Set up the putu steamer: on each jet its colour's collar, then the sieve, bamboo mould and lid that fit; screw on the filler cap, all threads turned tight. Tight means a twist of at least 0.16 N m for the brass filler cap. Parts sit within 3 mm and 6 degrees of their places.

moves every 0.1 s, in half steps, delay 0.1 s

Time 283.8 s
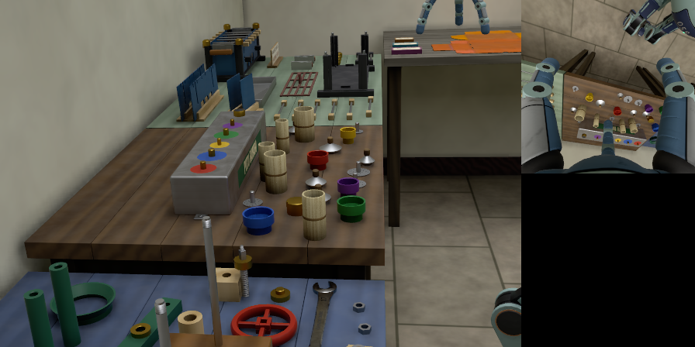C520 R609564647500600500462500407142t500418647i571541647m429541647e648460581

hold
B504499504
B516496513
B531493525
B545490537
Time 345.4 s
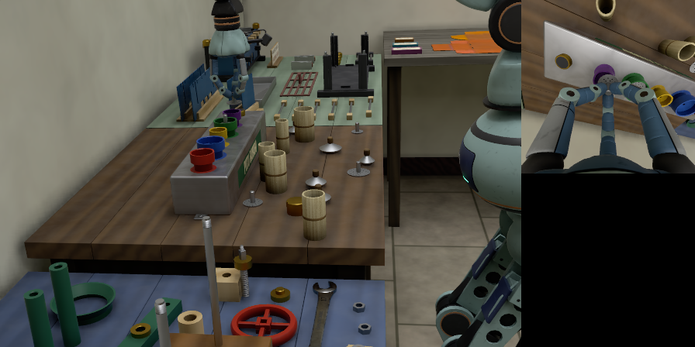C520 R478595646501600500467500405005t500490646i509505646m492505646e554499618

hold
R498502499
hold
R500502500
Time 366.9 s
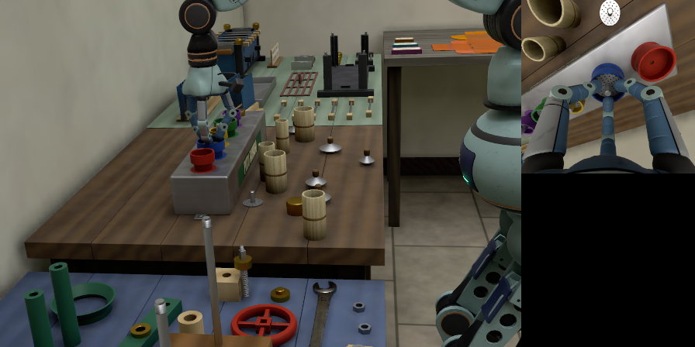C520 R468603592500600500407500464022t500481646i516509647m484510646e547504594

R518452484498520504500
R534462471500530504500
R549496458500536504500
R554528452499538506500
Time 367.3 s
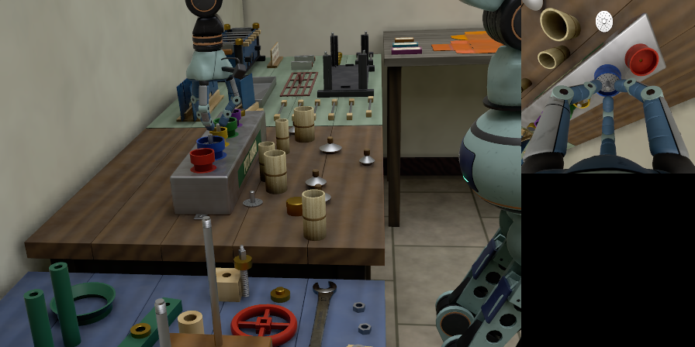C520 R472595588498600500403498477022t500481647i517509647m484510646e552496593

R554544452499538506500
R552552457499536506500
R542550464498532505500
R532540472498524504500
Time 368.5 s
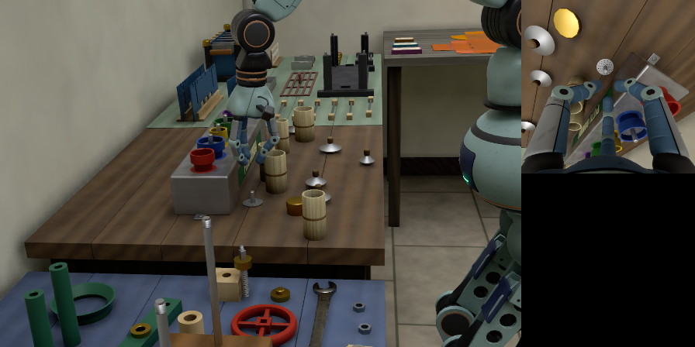C520 R489611574491600501402491515022t500481647i517509647m484510646e558490586

R500548500
R500564500
R500568500
R500560500
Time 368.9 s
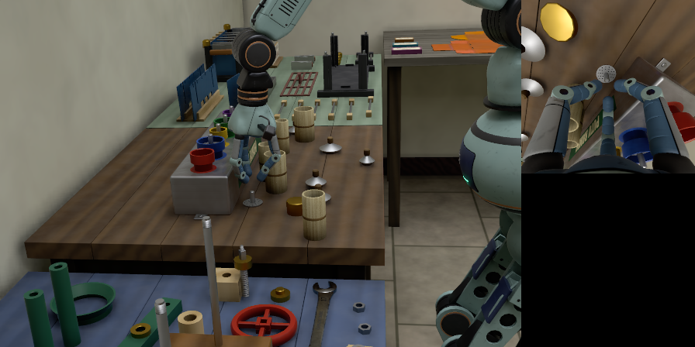C520 R489622574492600501402492515022t500481647i517509647m484510646e554495585

R502540501500502500500
R502522501
R500508500
hold
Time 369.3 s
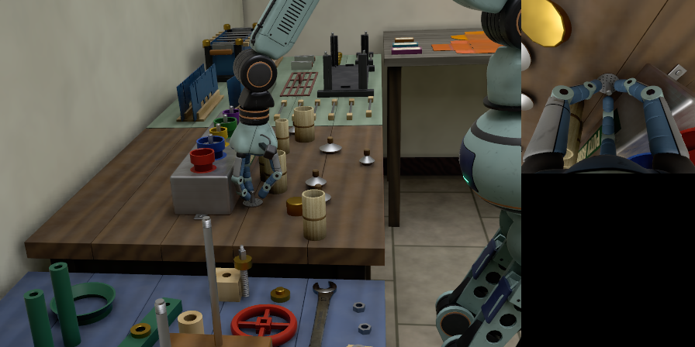C520 R489630574492600501402492516022t500481647i517509647m484510646e550501584

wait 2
Rt500506500i495497500m504498500
hold
Rt500506500m504498500
Rt500506500i495497500m504497500
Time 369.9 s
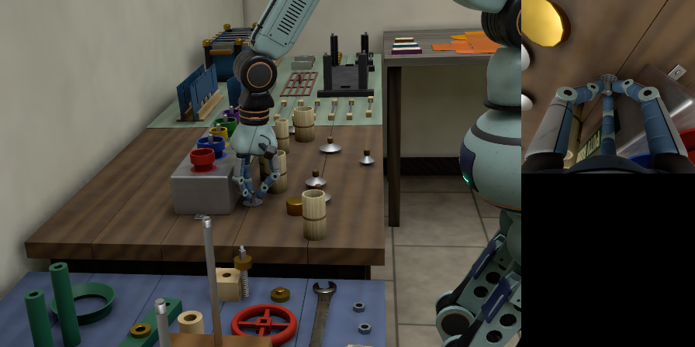C520 R489630574492600501402491516014t500486647i513507647m487508646e550501584

Rt500506500i495497500m504497500
Rt500506500i495497500m504497500
Rt500502499i497499499m501499499
Rt500507496i491495494m508495495
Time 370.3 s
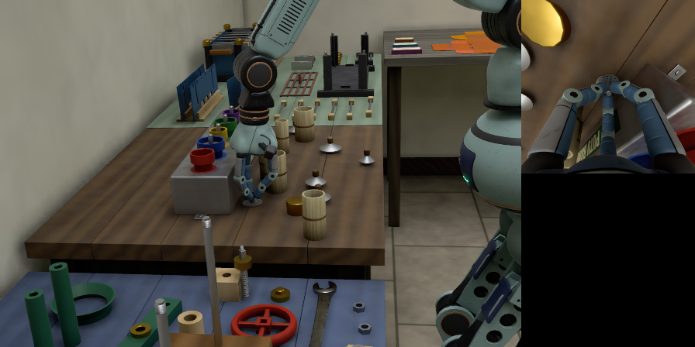C520 R489630574492600501402491516007t500490648i510506648m489506647e550501584

Rt500512492i485491489m514492490
Rt500515491i482489487m518490488
R503498499t500514492
R508492497i483490489
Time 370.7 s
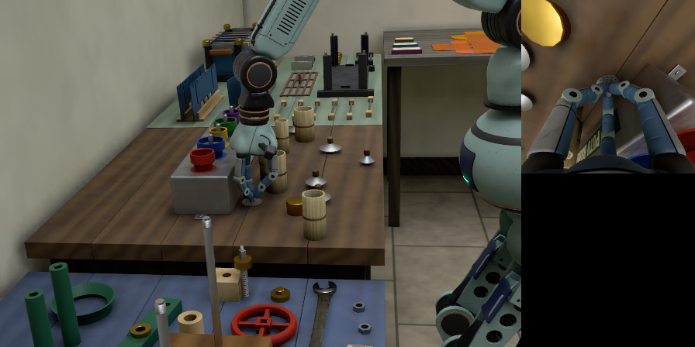C520 R489630574492600501402492516004t500492646i509505646m490506646e550501584

R511494496
R508504497
R503508499
hold
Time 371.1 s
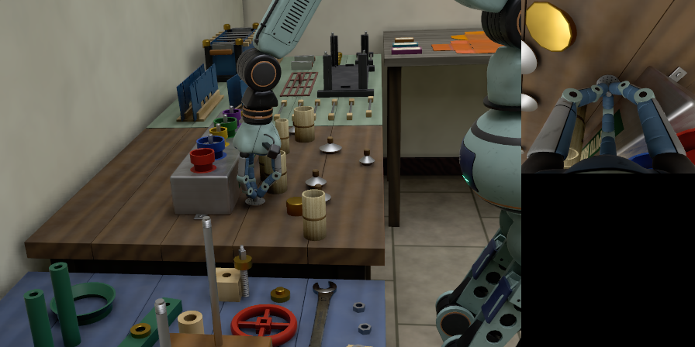C520 R491630573491600501402491516004t500492646i509505646m490506646e550500584

R500500500
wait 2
Rt500507496i491495495m509495495
Rt500501500i499500500m501500500
Rt500498500i502501500m498501500
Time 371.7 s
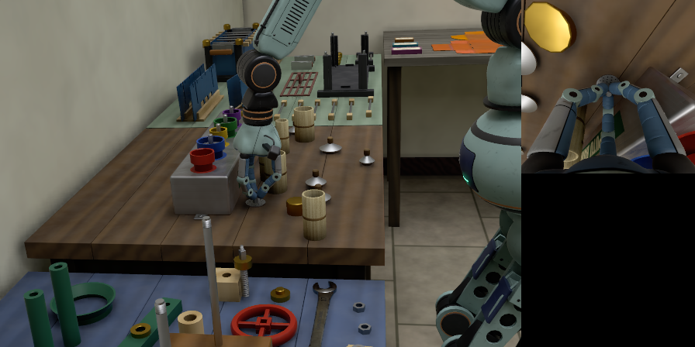C520 R491630573492600501402491516005t500492646i509505646m490506646e550500584

Rt500496500i503502500m497502500
Rt500492499i505503499m494503499
Rt500492500i505503500m494503500
Rt500495500i504502500m497501500
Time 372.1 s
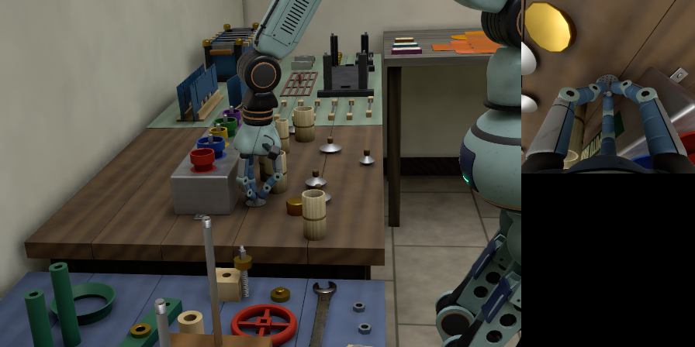C520 R491630573492600501402491516012t500487646i512507647m487508646e550500584

Ri502501500m500500501
R500500500499500497500
R500500500499500493500
R497500501498500490500
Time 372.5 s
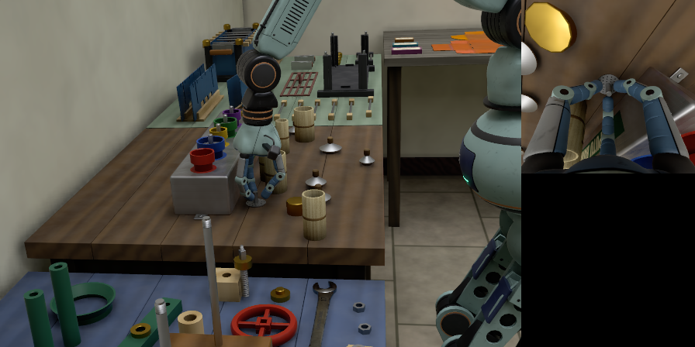C520 R491630573492600501402492516020t500482646i515509646m484509647e550500584

R497500501499500488500
R498502499500500491500
R501502498500500496500
hold
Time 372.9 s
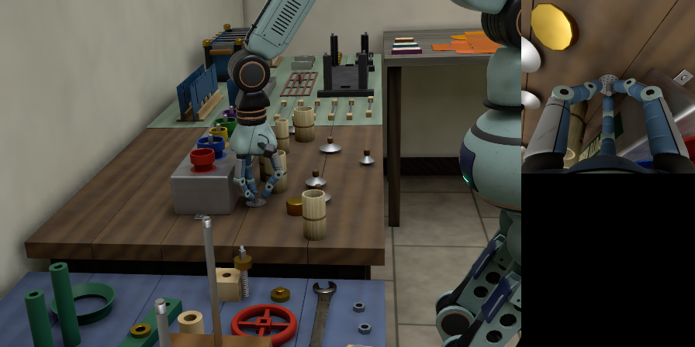C520 R491630573499600500401499516020t500482646i515509646m484509647e548503584

hold
hold
Rt500505500i496498500m505497500
hold
Rt500505500i496498500
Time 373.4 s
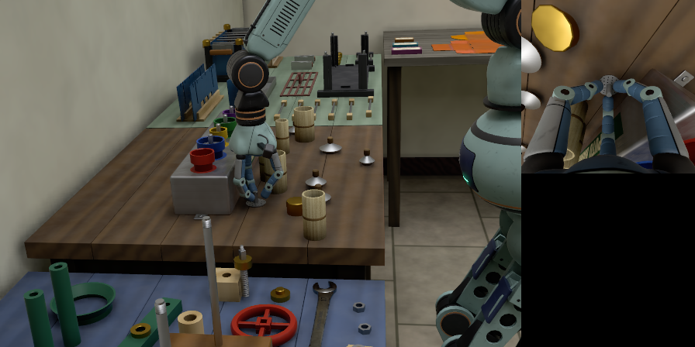C520 R491630573500600500401500516016t500484647i514508646m486508647e548503584

Rt500505500i496497500m505497500
Rt500505500i496497500m505497500
Rt500505500i496497500m505497500
Rt500502499i496498498m505498497
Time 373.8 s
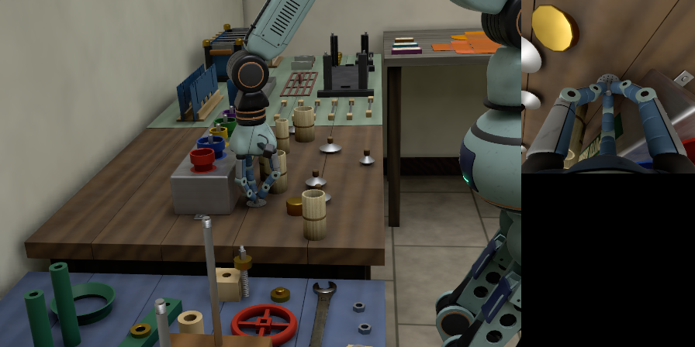C520 R491630573500600500401500516007t500489647i511506647m490506648e548503584

R500500500t500507495i489494493m511494492
Rt500512492i483491488m517490487
Rt500514492i483490488m518490488
R500494500t500513493
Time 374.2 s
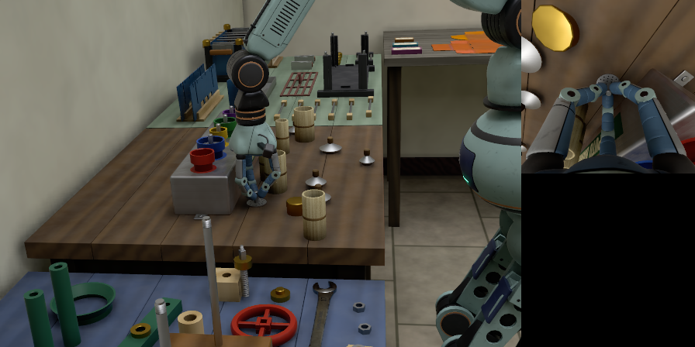C520 R491630573500600500401500516005t500490646i509505646m491504646e548503584

R500484500
R500464500500494500500
R499440502500486500500
R496420500500480500500
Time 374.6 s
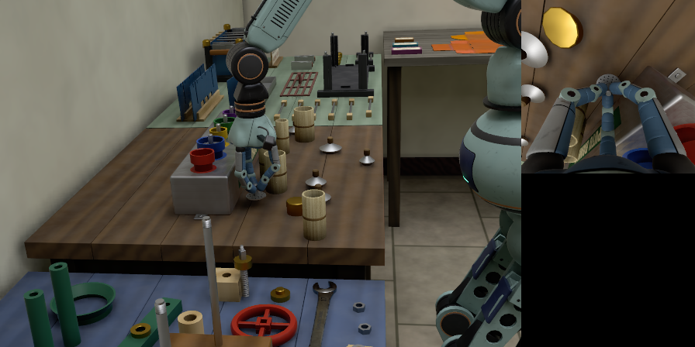C520 R491624573500600500401500513004t500490646i509505646m491504646e550500585

R489406500500476500500
R480404500500474500500
R467406501501474498500
R445420500501474498500
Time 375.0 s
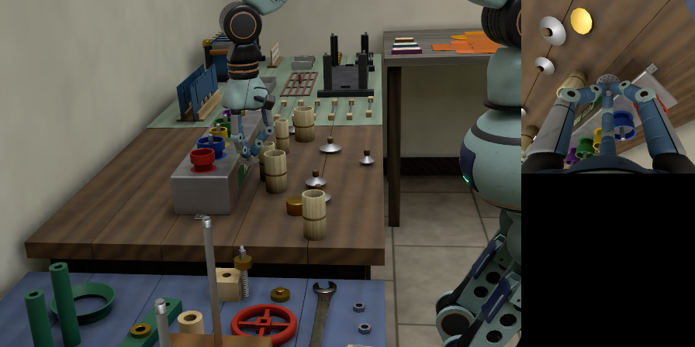C520 R488604573500600500400500495004t500490646i509505646m491504646e557491586

R424446499500474500500
R417472500500476500500
R423492501500480500500
R441502500500486500500
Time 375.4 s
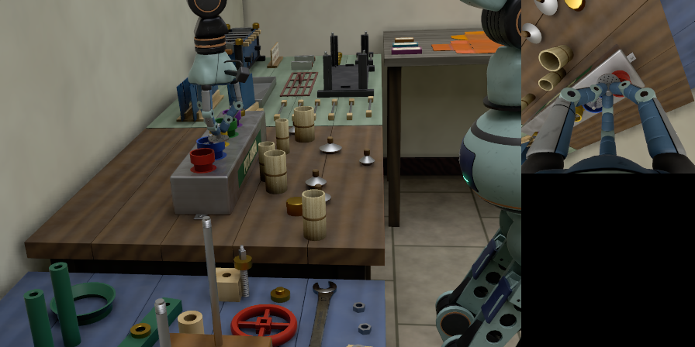C520 R472594573500600500403500477004t500490646i509505646m491504646e553496586

R467508501
R484510502
hold
hold
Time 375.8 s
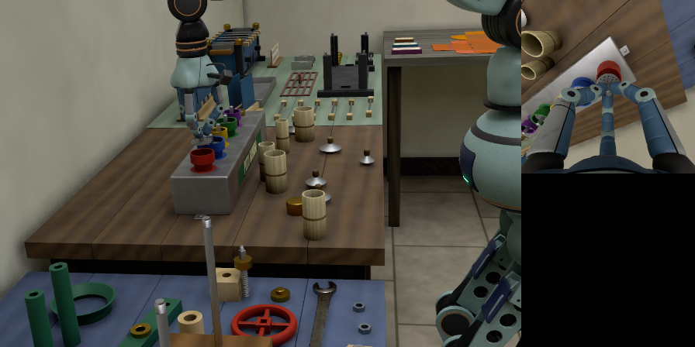C520 R465595573501600500404501472004t500490646i509505646m491504646e547505585

R500500500
Rm517492489
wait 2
R500510500
R500520500
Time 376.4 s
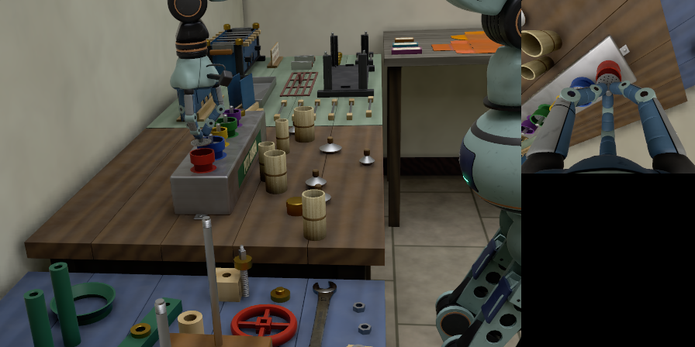C520 R465596573500600500404500473004t500490646i509505646m491504646e547505585

R500524500
R500522500
R500522500
R500520500
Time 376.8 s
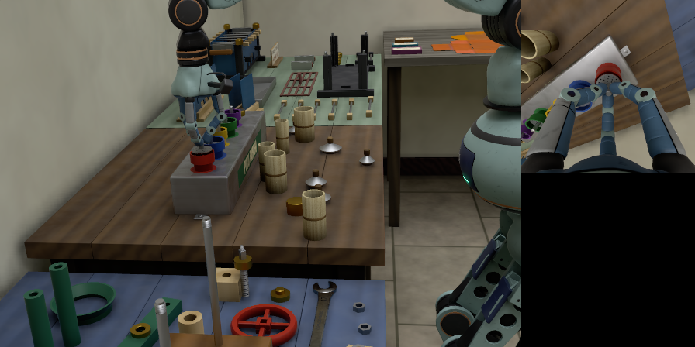C520 R465600573500600500404500473004t500490646i509505646m491504646e546507585

R500516500
R500512500
R500508500
hold
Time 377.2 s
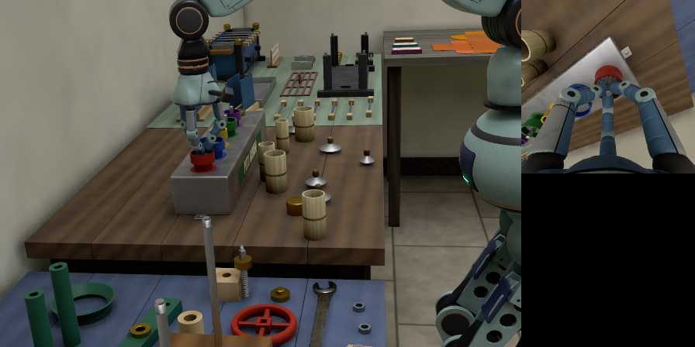C520 R465604573500600500404500473004t500490646i509505646m491504646e545509585

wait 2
Rt500510495i488492493m513494493
Rt500503499i496497498m505498498
Rt500499500i501501500m499501500
Rt500497500i503502500m497502500
Rt500495499i504502499m496502499
Rt500482500i515509500m484509500
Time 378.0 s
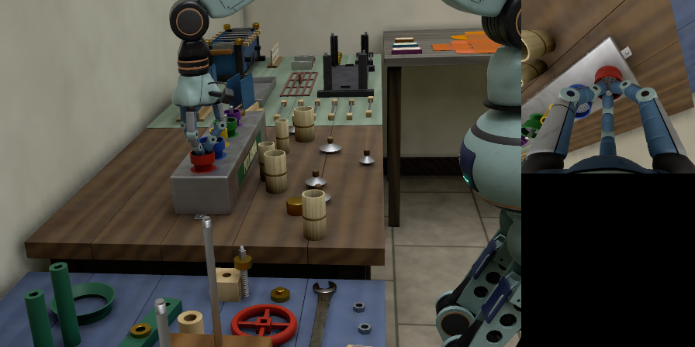C520 R465604573500600500404500473008t500488646i511506646m490505647e545509585

Rt500478500i518510500m481511500
Rt500483501i515509501m485510501
Rt500485502i512507501m487508501
R500504500t500495501i506504501m490506501
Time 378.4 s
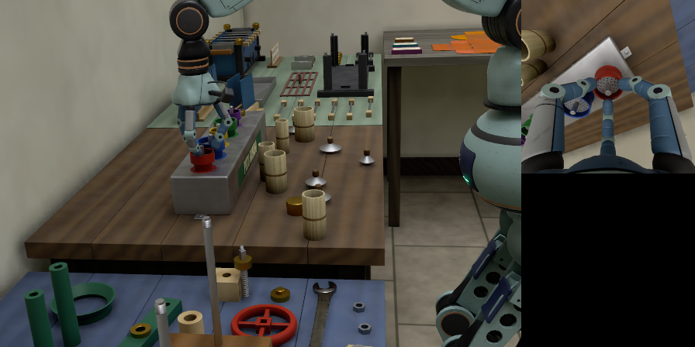C520 R465604573500600500404500473042t500469646i525514646m477513645e545508585

R500502500t500499500i502501500m490506501
R501488498i499500500m498501500
R506470496m502499500
R522452484t500501500
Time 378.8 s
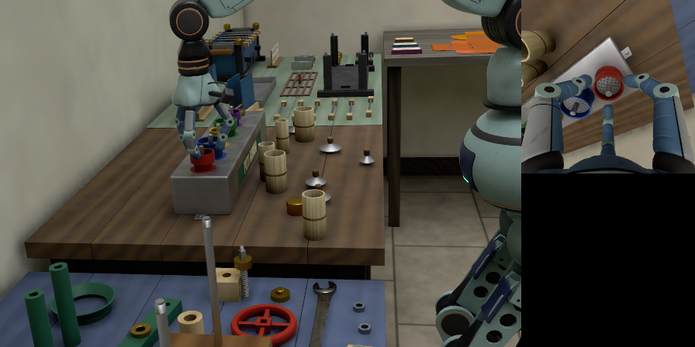C520 R465603573500600500404500473057t500465647i530518646m467519646e545508585

R541444468
R564458449
R581480435
R587500431
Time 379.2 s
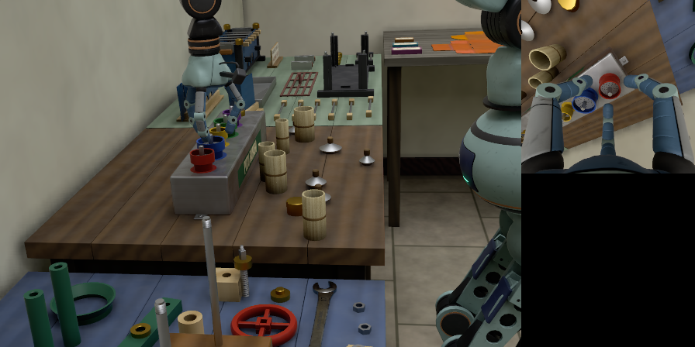C520 R474593566500600500404500473053t500466647i530517646m470518646e553497583

R587512431
R588522429
R587526431
R584528432
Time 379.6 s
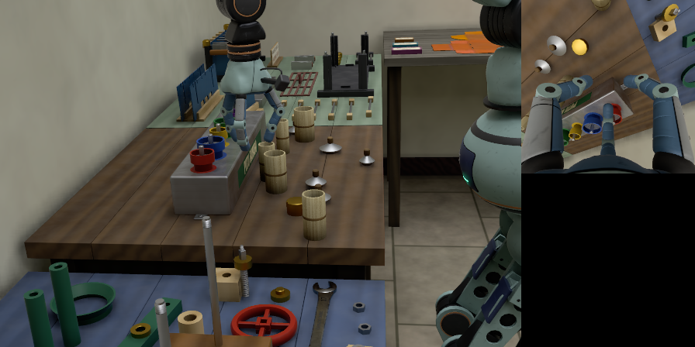C520 R493595551500600500404500473053t500466647i529517646m470517646e563487577

R581528435
R577530440
R566528448
R544522465
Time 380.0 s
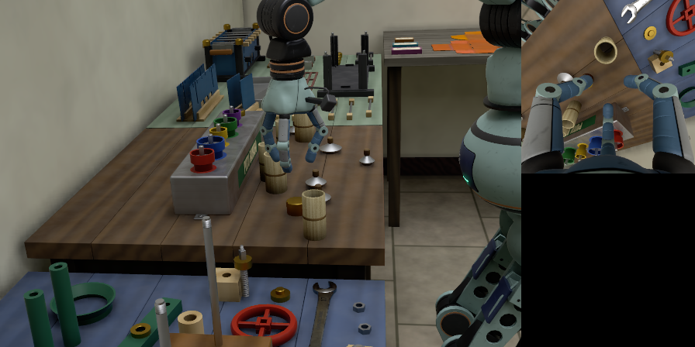C520 R511601537500600500404500473053t500466647i529517646m470517646e569483571

R527518479
R513512490
R503506497
hold
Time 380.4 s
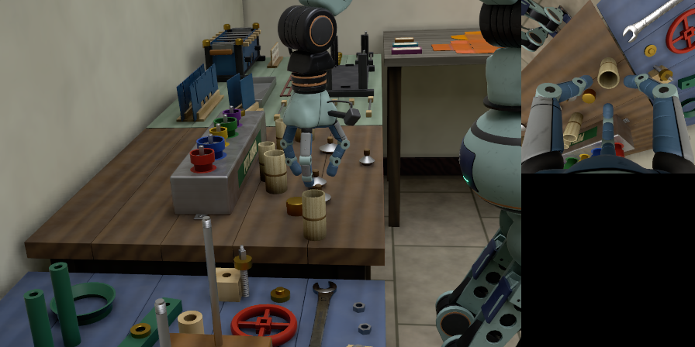C520 R518605532500600500404500473053t500466647i529517646m470517646e570483568

hold
R500500500
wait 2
R500514500
R500530500
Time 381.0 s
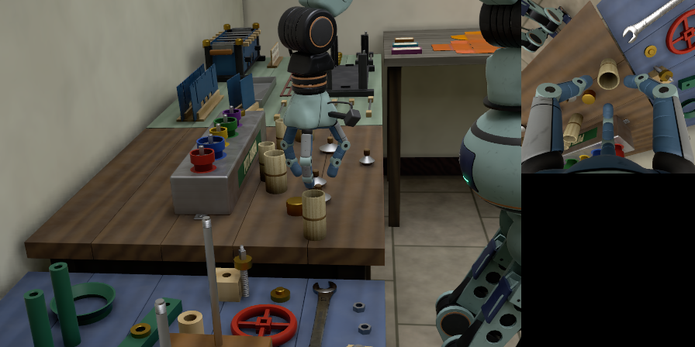C520 R518606532500600500404500473053t500466647i529517646m470517646e570483568

R498546499
R500556500
R500544500
R500528500
